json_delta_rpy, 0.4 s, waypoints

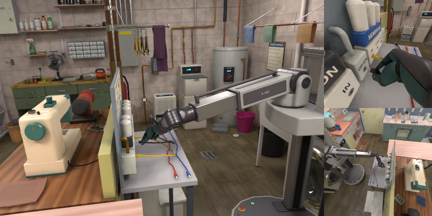R 826 119 80, 62 8 -78, 12 -99 -1, 0, tips 15 37 122, 16 61 122, 7 32 72, -8 29 65, -17 31 57. Base. Camera 727 1209 591, 0 -96 -30, -100 1 -4

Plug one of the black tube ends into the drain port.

{"arm": {"position": {"x": 3.8, "y": 0.5, "z": -3.0}, "rotation": {"roll": -0.4, "pitch": 2.8, "yaw": 0.8}, "thumb": {"thumb_x": 0.5, "thumb_y": 8.3, "thumb_z": -3.0}, "index": {"index_x": 0.7, "index_y": -5.0, "index_z": -1.0}, "middle": {"middle_x": 0.0, "middle_y": 0.0, "middle_z": -0.3}, "ring": {"ring_x": -0.3, "ring_y": 0.3, "ring_z": -1.1}, "little": {"little_x": 0.8, "little_y": 0.0, "little_z": 0.4}}, "base": {"forward": 0.2, "left": -0.1, "turn_left": 0.0}}
